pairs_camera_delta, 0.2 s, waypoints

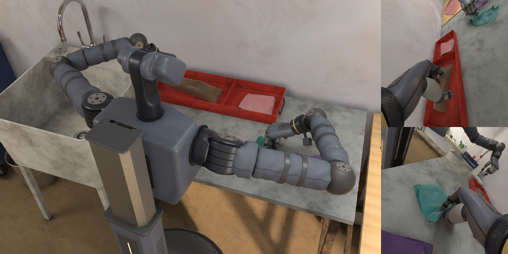R 304 85 1509, -15 69 71, -96 -27 5, 0, tips 6 45 121, 19 52 124, 7 45 63, -10 43 56, -22 42 51. L -74 -202 1671, 15 66 73, -99 9 12, 24, tips 15 -20 124, 15 -74 125, 6 -43 74, -10 -40 66, -21 -39 59. Base. Camera 1141, -6 -73 -68

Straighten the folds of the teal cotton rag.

R: position x=-3 y=-10 z=-8 rotation rx=-0.3 ry=+0.6 rz=-0.7 grip=+1 thumb thumb_x=+11 thumb_y=+15 thumb_z=-5 index index_x=+1 index_y=-17 index_z=-8 middle middle_x=+0 middle_y=+0 middle_z=+0 ring ring_x=+0 ring_y=+0 ring_z=+0 little little_x=+0 little_y=+0 little_z=+0 | L: position x=+0 y=+0 z=+0 grip=+1 thumb thumb_x=+0 thumb_y=+0 thumb_z=+0 index index_x=+0 index_y=+0 index_z=+0 middle middle_x=+0 middle_y=-1 middle_z=+0 ring ring_x=+0 ring_y=+0 ring_z=+0 little little_x=+1 little_y=+0 little_z=+0 | base forward=+0 left=+0 turn_left=+0.0
